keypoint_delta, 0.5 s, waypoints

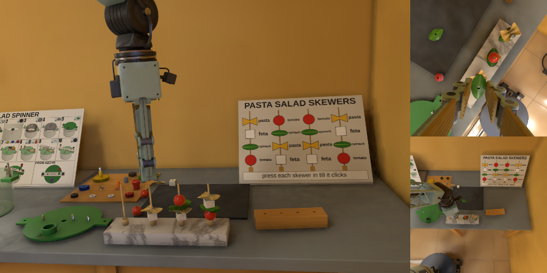R -149 228 759, 0 100 0, 29 0 -96, 30. Base. Camera 404, -1 21 98, 100 6 0

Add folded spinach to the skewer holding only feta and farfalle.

R500534500508500472492500528 B500500500
